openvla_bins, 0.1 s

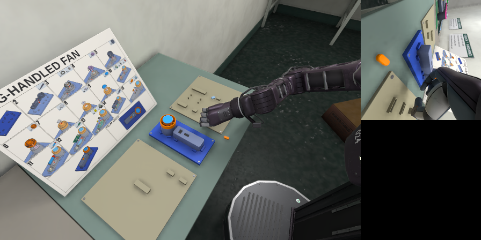R 90 -7 672, -39 -4 92, -83 45 -33, 8, tips 14 25 90, 15 55 91, 5 36 62, -8 33 55, -18 33 50. Base. Camera 561, -2 -61 -79

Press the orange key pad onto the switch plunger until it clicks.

133 132 126 118 128 118 27 128 128 128 128 128 128 128 128 128 128 128 128 128 128 128 128 128 128
